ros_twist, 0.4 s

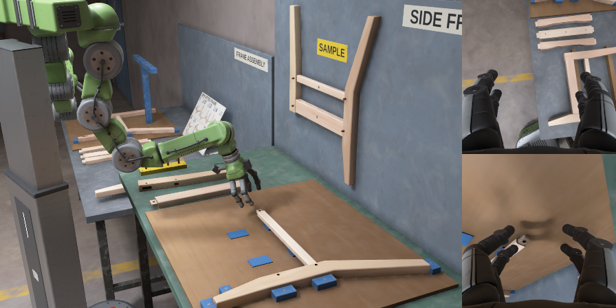R 449 -430 893, 31 -21 -93, 85 49 18, 75, tips 19 -46 146, 18 45 147, -18 45 146, -18 -46 147. L 329 689 1063, 22 43 -88, 89 -46 0, 126, tips 18 74 147, 18 -74 147, -18 -74 147, -18 74 147. Base. Camera -618 -1588 1646, 61 71 -36, 75 -66 -3

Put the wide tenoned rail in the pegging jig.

right_twist: {linear: {x: 0.060, y: 0.190, z: -0.001}, angular: {x: -0.03, y: 0.17, z: 0.65}}
right_gripper: {position: 0.076}
right_thumb: {thumb_x: 0.000, thumb_y: 0.000, thumb_z: 0.000}
right_index: {index_x: 0.000, index_y: 0.000, index_z: 0.000}
right_middle: {middle_x: 0.000, middle_y: 0.000, middle_z: 0.000}
right_ring: {ring_x: 0.000, ring_y: 0.000, ring_z: 0.000}
left_twist: {linear: {x: 0.000, y: 0.000, z: 0.000}, angular: {x: 0.00, y: 0.00, z: 0.00}}
left_gripper: {position: 0.126}
left_thumb: {thumb_x: 0.000, thumb_y: 0.000, thumb_z: 0.000}
left_index: {index_x: 0.000, index_y: 0.000, index_z: 0.000}
left_middle: {middle_x: 0.000, middle_y: 0.000, middle_z: 0.000}
left_ring: {ring_x: 0.000, ring_y: 0.000, ring_z: 0.000}
cmd_vel: {linear: {x: 0.000, y: 0.000}, angular: {z: 0.000}}
